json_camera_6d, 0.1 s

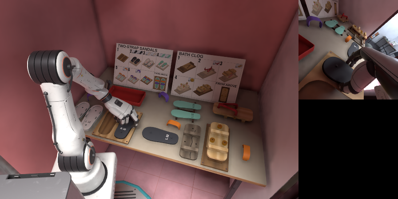R -137 134 1132, 4 75 66, 95 18 -27, 80, tips 22 14 177, 34 117 178, 8 114 178, -14 61 80, -31 59 72. Base. Camera 902, -4 -73 -68
{"arm": {"position": [-0.137, 0.134, 1.132], "rotation": [0.324, -0.636, 0.700, 0.945, 0.183, -0.271], "gripper": 0.080, "thumb": [0.022, 0.014, 0.177], "index": [0.034, 0.117, 0.178], "middle": [0.008, 0.114, 0.178], "ring": [-0.014, 0.061, 0.080], "little": [-0.031, 0.059, 0.072]}, "base": [0.000, 0.000, 0.000]}

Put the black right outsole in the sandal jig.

{"arm": {"position": [-0.137, 0.136, 1.134], "rotation": [0.323, -0.638, 0.699, 0.945, 0.183, -0.270], "gripper": 0.066, "thumb": [0.023, 0.026, 0.177], "index": [0.033, 0.112, 0.178], "middle": [0.008, 0.108, 0.178], "ring": [-0.014, 0.061, 0.079], "little": [-0.030, 0.059, 0.073]}, "base": [0.000, 0.000, 0.000]}
